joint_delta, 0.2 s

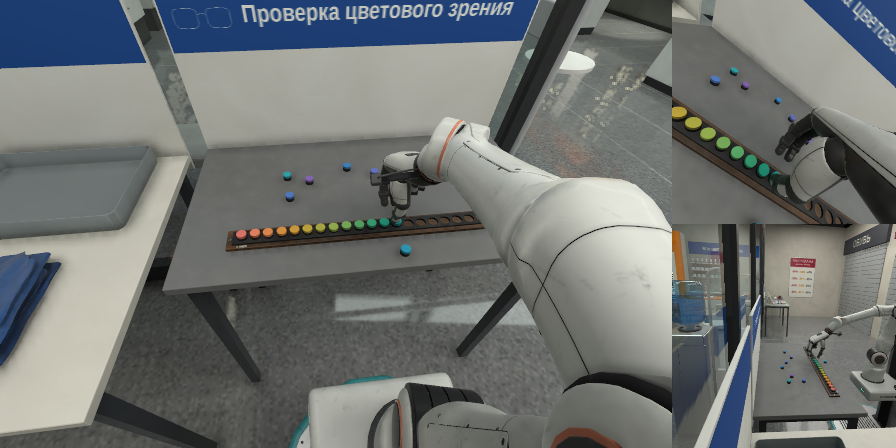R joints 13 -19 130 8 36 -36, 515 -48 66, 4 0 -100, 100 3 4, 33, tips 21 39 177, 34 94 178, 8 93 178, -15 58 88, -31 56 79. Torso joints 318. Base. Camera 19 147 564, 67 -8 -73, -11 -99 0

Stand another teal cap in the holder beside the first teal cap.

R432537453418496626501t500500500i500500500m501501500r500500504l501500502 B500500500
